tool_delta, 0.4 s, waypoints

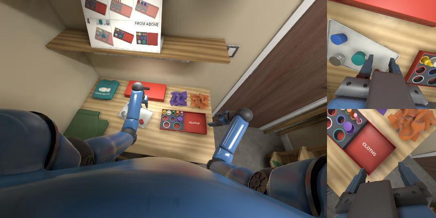R 368 728 335, -31 91 29, 68 0 73, 94. L -165 770 479, 1 100 0, 99 -1 -14, 47. Base. Camera 856, 0 86 51, 100 0 0

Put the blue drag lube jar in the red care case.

R500500500 L524356511501500500500 B500500500
